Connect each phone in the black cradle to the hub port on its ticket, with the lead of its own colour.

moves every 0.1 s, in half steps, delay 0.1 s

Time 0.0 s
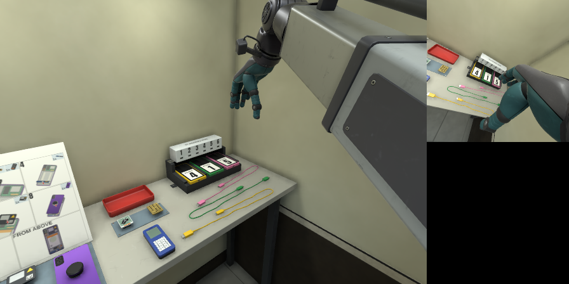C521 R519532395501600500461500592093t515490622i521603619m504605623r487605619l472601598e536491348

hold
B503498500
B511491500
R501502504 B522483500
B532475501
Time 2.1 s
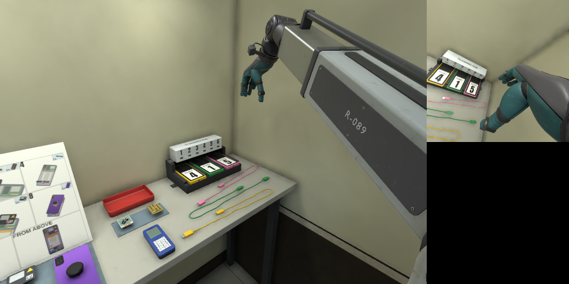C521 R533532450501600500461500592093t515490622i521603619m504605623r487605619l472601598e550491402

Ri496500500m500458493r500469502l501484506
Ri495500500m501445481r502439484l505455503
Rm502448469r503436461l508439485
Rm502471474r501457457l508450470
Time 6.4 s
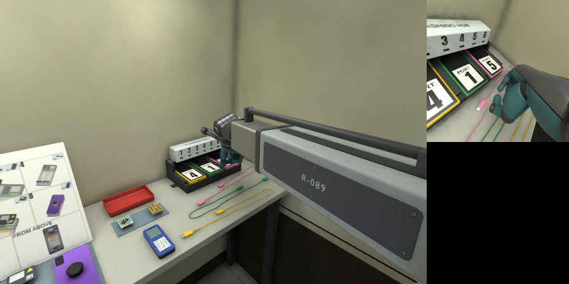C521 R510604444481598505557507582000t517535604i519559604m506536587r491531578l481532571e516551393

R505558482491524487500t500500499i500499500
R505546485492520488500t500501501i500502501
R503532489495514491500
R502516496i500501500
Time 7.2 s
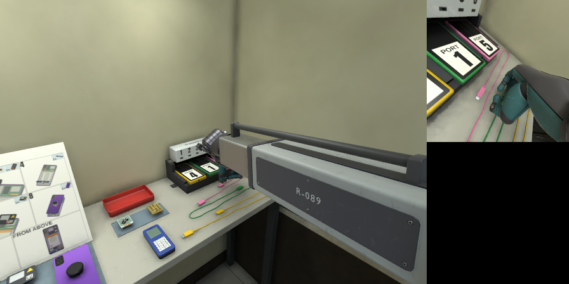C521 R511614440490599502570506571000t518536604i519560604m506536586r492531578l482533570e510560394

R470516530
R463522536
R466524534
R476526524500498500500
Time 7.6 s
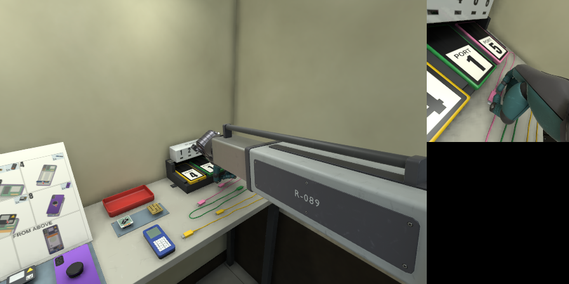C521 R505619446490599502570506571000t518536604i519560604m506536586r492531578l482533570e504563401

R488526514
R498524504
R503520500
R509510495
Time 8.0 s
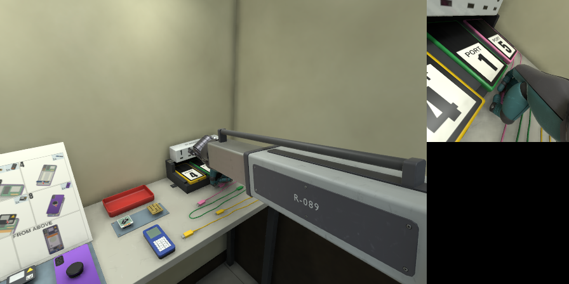C521 R503624448490599502570506572000t518536604i519560604m506536586r492531578l482533570e503568402

R512502489
R515500487
R515500487
R516500488
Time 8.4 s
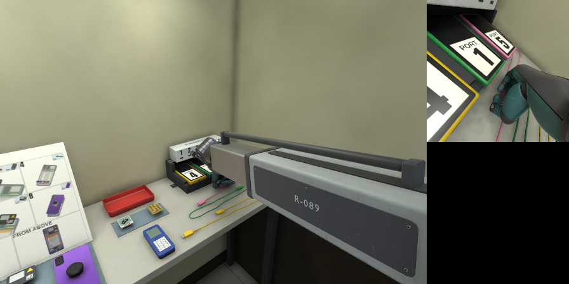C521 R506624445490599502570506572000t518536604i519559604m506536586r492531578l482533570e505568399

R516500488
R513500488
R512500489
R510500493
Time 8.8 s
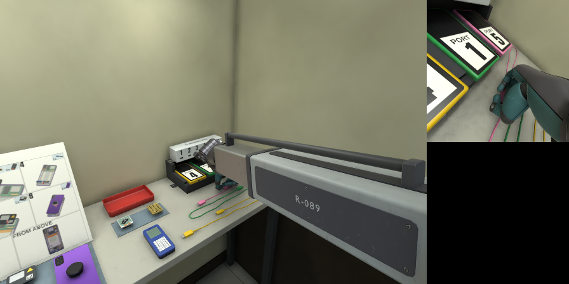C521 R509624442490599502570506572000t518536604i519559604m506536586r492531578l482533570e508568397

hold
hold
R499500501
hold
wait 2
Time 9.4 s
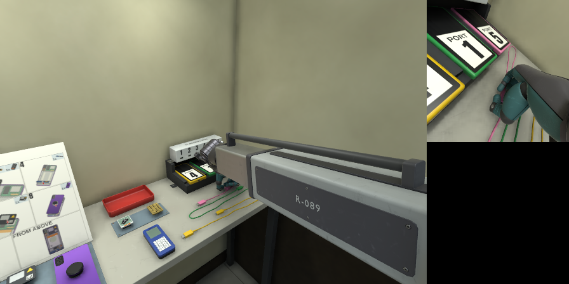C521 R509624442490599502570506572000t518536604i519559604m506536586r492531578l482533570e508568396

R500484503500498500500t500496500i499503500
R501470504499492501500t500494500i499506501
R503472506500484503500
R504484504500476503500
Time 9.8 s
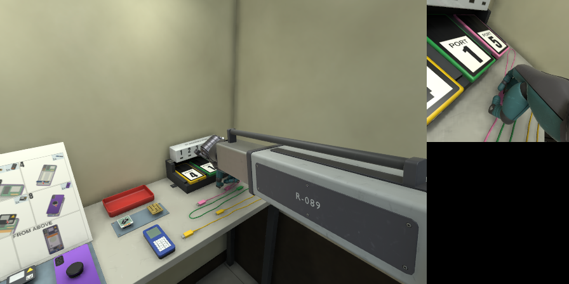C521 R509619443489599501565506576004t518531604i518564605m506536586r492531578l482533570e510564396

R506490503501472501500
R507494505500470503500
R507496505500468503500
R507496505500468503500
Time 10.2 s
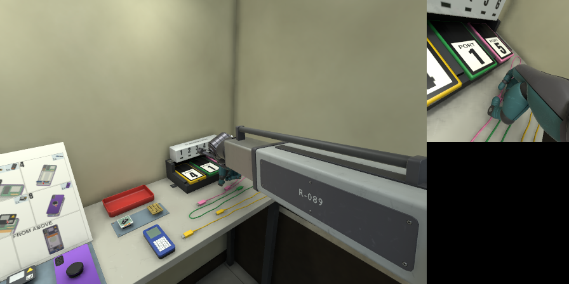C521 R510618443488599498547507588006t518530604i518565605m506536586r492531578l482533570e516562395

R508496506501466504500
R508496506501464504500
R507498505500464503500
R510498505500462503500
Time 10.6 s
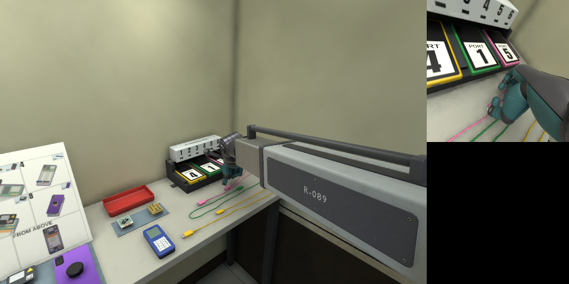C521 R512617444487599495523508597006t518530604i518565605m506536586r492531578l482533570e524562395

R508498506501462504500
R508498506501462504500
R507500505500462503500
R510498505500460503500
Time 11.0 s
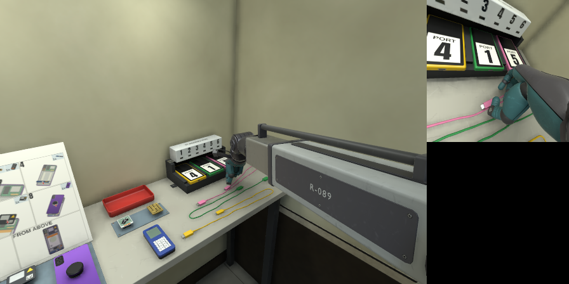C521 R513617445487599491491508599006t518530604i518565605m506536586r492531578l482533570e532562397

R510498505500460506500
R508498506500462506500
R508498506500462503500
R507498505500460503500
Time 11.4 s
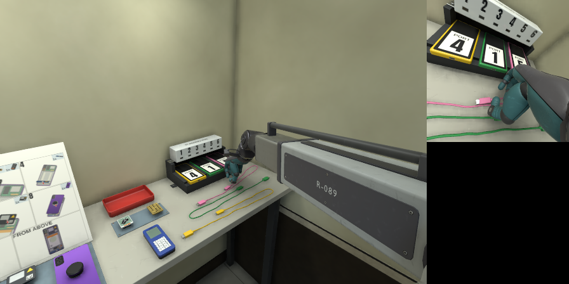C521 R515617445487598488466507594006t518530604i518565605m506536586r492531578l482533570e539562402

R507500505500460503500
R508500506500462503500
R508498506500464503500
R507498505500464506500
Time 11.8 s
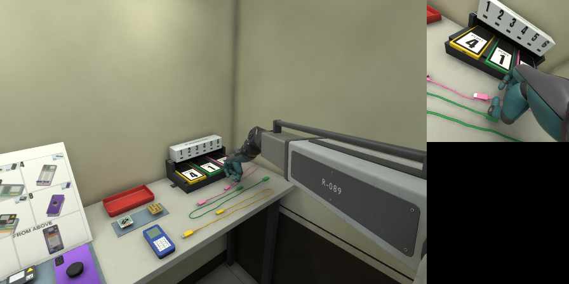C521 R517616446490598484439506579006t518530604i518565605m506536586r492531578l482533570e545562409

R506500503500470503500
R506500503499480501500
R503500503499490501500
hold
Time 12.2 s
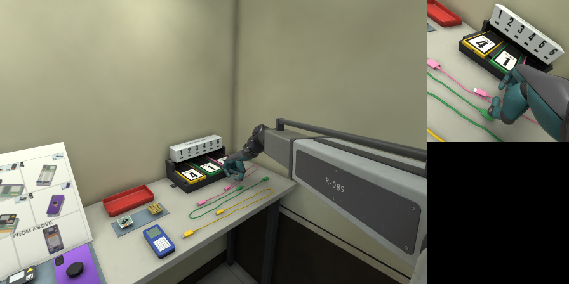C521 R518616446491598482429506570006t518530604i518565605m506536586r492531578l482533570e547562414

R500500500
R500500500500500500500
R496500498
R481506488500496500500
R466512474500494500500
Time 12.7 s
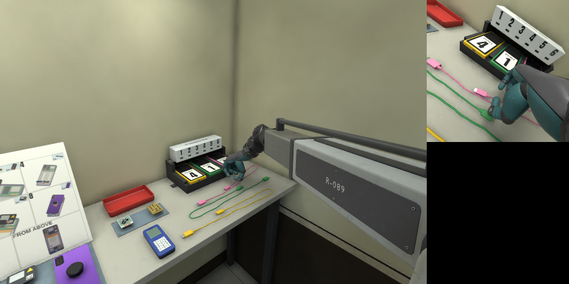C521 R515617444491598482427506569006t518530604i518565605m506536586r492531578l482533570e546563413

R455516468500492500500
R452518465500492500500
R459522470500494500500
R469526477500494500500
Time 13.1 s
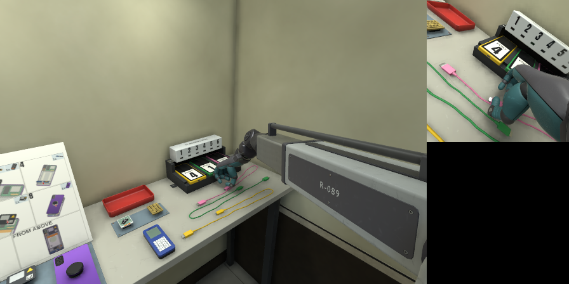C521 R507621438492598482424506565006t518530604i518565605m506536586r492531578l482533570e539566408

R486524488
R500520494
R510512493
R519506491
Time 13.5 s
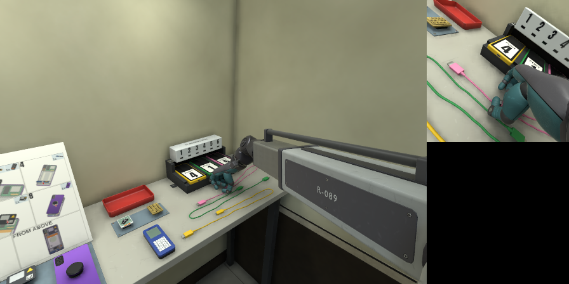C521 R505624436492598482423505564005t518531603i518565605m506536586r492531578l482533570e538569406

R523504495
R522504504
R521504514t499498501
R519504521
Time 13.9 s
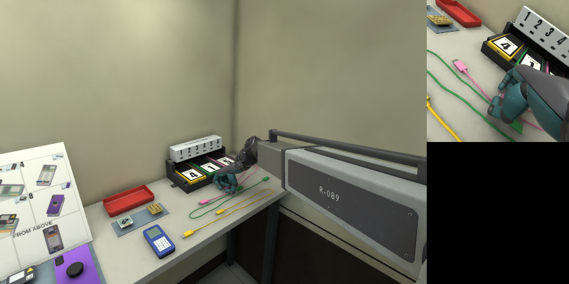C521 R509624436492598482423505564004t519531603i518565604m506536586r492531578l482533570e541569406

R517504522t498498501i499501501
R517504522t498498501
R515508519
R509510516t498498501
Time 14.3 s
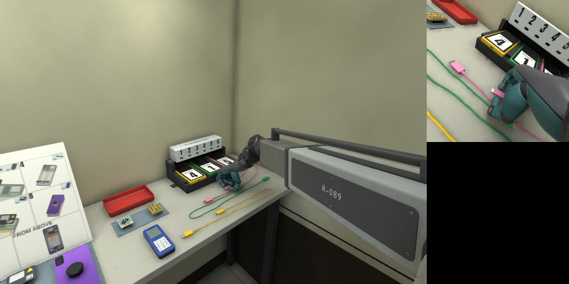C521 R512624440492598482423505564005t518530604i518564604m506536586r492531578l482533570e544569410

R505510509i499502502m500500501
Ri499503502
Rt497499501
Ri499504503
Rt498500501i500501502
Rt499504501i500497501
Rt499504500i500496500
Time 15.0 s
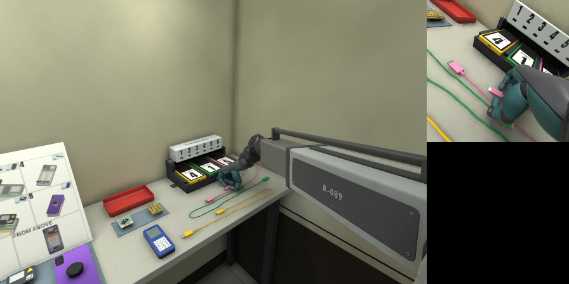C521 R513624441492598482423505564005t518530604i518563604m506536587r492531578l482533570e544569411

R503510503t499505500i500496500
Rt499499500i501496500
Ri501496500
Ri500496499
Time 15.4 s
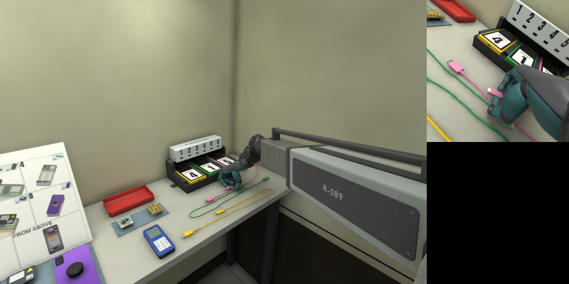C521 R513625441492598482423506564001t519531604i519558603m506536587r492531578l482533570e544570411

Rt498500500i499500500
Rt498503500i500498499m500500498r500500498l500500499
Rt499505499i501497498m500498496r500499496l501499496
Rm500498496
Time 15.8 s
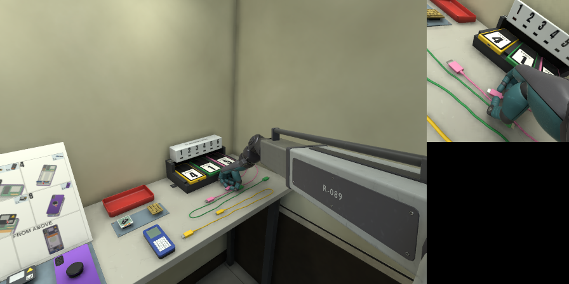C521 R513625441492598482423506564000t519531603i519557603m506536586r492531578l482533570e544570411

Rt499504499i501496498m500498496r500499496l502499496
Rt498504499m500498496r500499496l502500496
Rm500498496r500499496l501500496
Ri500495498m500499496r500499496l501499496
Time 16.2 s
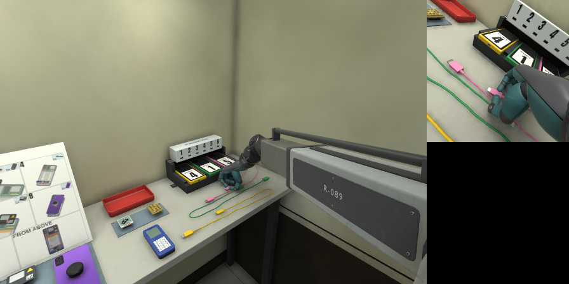C521 R513625441492598482423506564000t520534604i520557603m506533581r492530572l483532564e544570411

R497506503t499504498i501494497m500499496r500499496l501499496
R497494503499502501500i501493497m500499496r500499496l501500496
R499478501499504501500m500499496r500499496l500500497
R501464501500514500500m500499496r500499496l500500498
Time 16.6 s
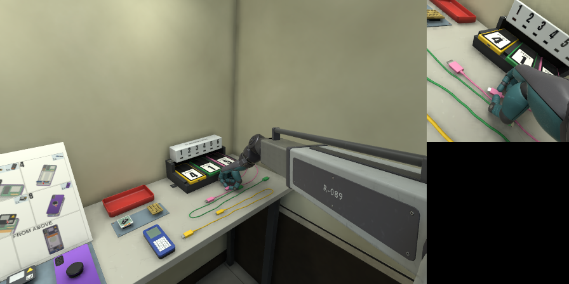C521 R513624441492598481424506565000t519535605i519557604m507532576r492529569l484531559e544568411

R503458503500524500500t499503497i501494497m500500497r500500497
R508466506500530500500m500501498l500500501
R511478509500534500500
R512486511500536500500r499501498
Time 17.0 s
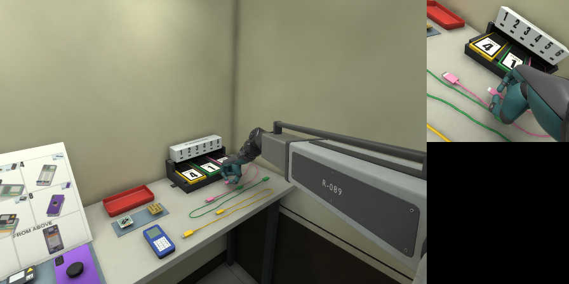C521 R514616442488598484439506579000t519535605i519557604m507532573r492528566l483531558e544562406

R515492511500538500500t499504497m500500499
R516494512500538500500t499502498i501495498m501500500
R515496511500536500500t499502497i501495497m500500501r500501499
R514496512500536497500l501500502
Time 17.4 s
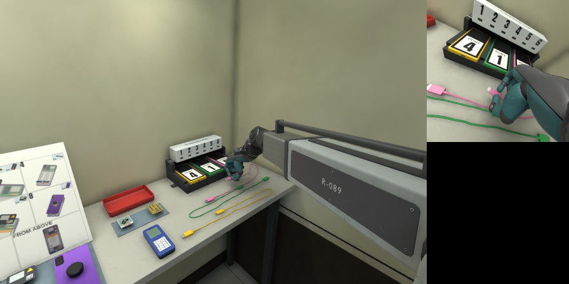C521 R517614444484598487460506591000t519535605i519557604m507532572r492529566l483531558e543560402

R515496513500536497500
R516498512500538500500m500501502r499500500l501500502
R515498511500538500500
R515498511500536500500t499503497i501495497m500500501r500500499
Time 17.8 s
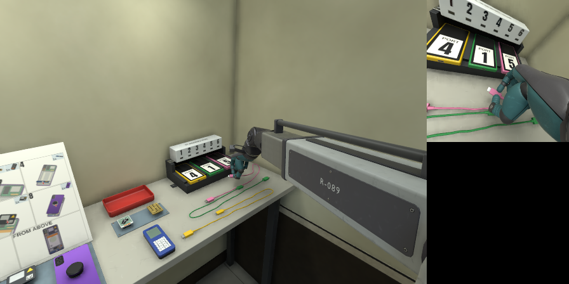C521 R521613447481598492490506599000t519535605i519557604m507533574r492529567l483531559e541560399

R514498512500536497500t499504497i501494497m500500498r500500497l501500500
R514500512500536497500t499503497i501495497l501500499
R515498513500536500500l501500500
R516498512500536500500
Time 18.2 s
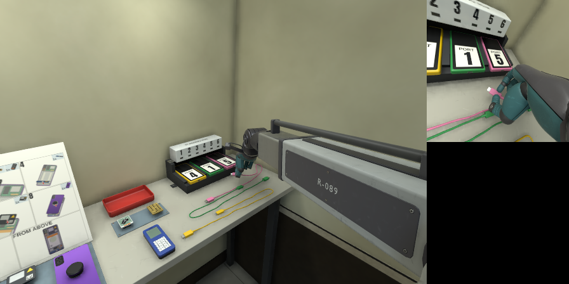C521 R523613449480598497513506599000t519535605i519557604m507533573r492529566l483530558e538559399

R514500512499538499500
R512500513499538499500t499502498i501496498m500500501r499500500l501501502
R512500513500536500500t499503497i501495497m500500502
R512500513501536499500m500500501r500500499
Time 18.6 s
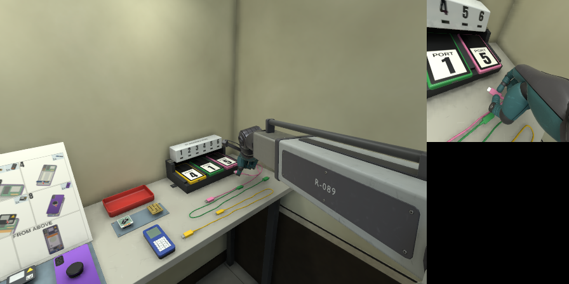C521 R526612452480598502539506592000t519535605i519557604m507533573r492529566l483531559e534559400

R511500515499538499500l501500501
R509500516499538499500t499502497i501496498r500500499
R508502517499536499500i501495498m500500501
R502504520500534500500t499503496i501495497m500499500
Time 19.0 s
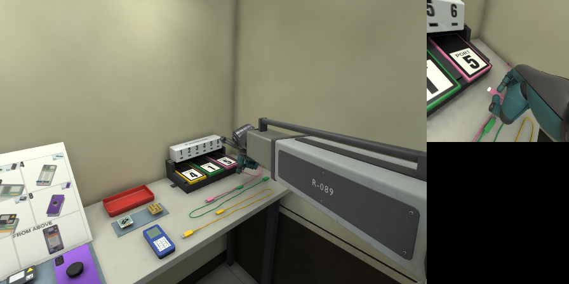C521 R528612455481598507562506578000t519535605i519557604m507533574r492529566l483531559e529559404

R496508525500534500500t499502498i500496498m500500501
R487510528499528499500t499501498m500500502r500500501l501500503
R483512523499518499500t499502498
R488508514500510500500
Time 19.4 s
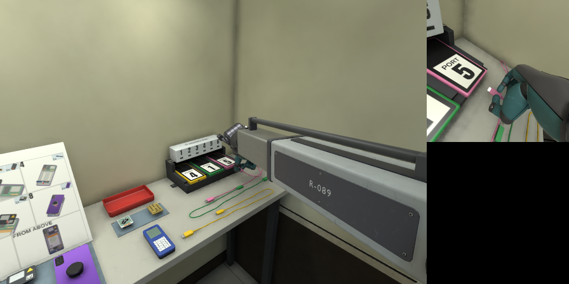C521 R527614460483598511578506562000t519535605i519557604m507533575r492529568l483531560e523561411

Rm500501502r499500500l500501502
Rr499500500l500501502
Rr499500501
R501500501
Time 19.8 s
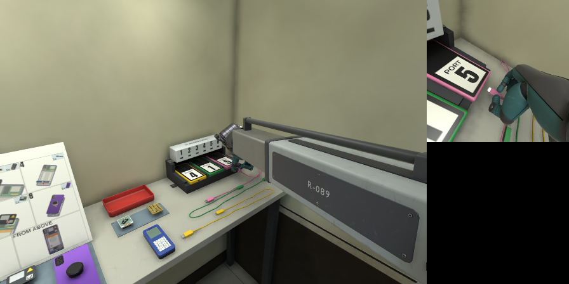C521 R526615461484598512580506560000t519535605i519557604m507534577r492530570l482531562e522561412

R500500503497498503500
R500498503493498507500
R501498504491498508500
R501498504492496510500
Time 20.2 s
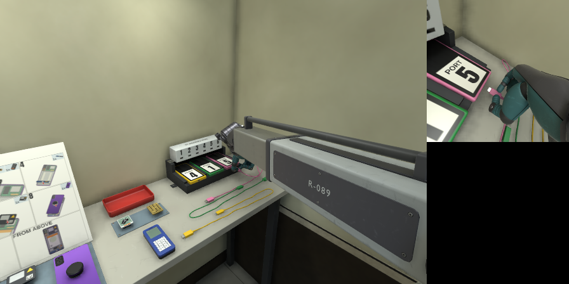C521 R526614462480598508579511561000t519535605i519557604m507534577r491530570l482531562e523560414

R501498504492496510500
R501498504492498510500
R500500503490498509500
R500500503490498509500
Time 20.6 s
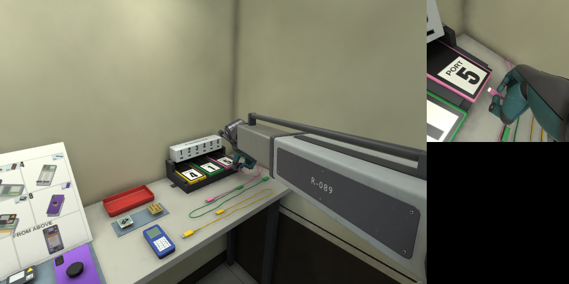C521 R525614462472596500576522561000t519535605i519557604m507534577r491530570l482531562e526558417

R501500504492498510500
R501498504492496510500
R500498503492496510500
R498498504491498508500
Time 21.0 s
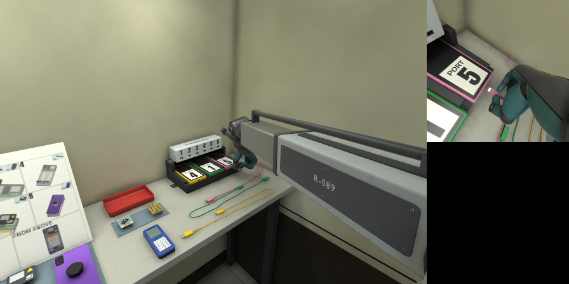C521 R525614462467594495573529562000t519535605i519557604m507534577r491530570l482531562e530557420

R501500504490498509500
R501500504491498511500
R501498504492496510500
R500498503493498507500
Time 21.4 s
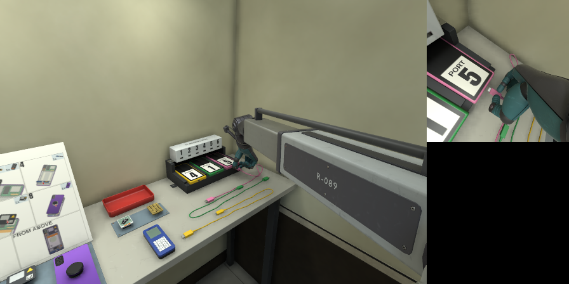C521 R525614463461591489570538561000t519535605i519557604m507534577r491530570l482531562e533556424

R500500503496498504500
R499500501
hold
hold
R500500503499502501500
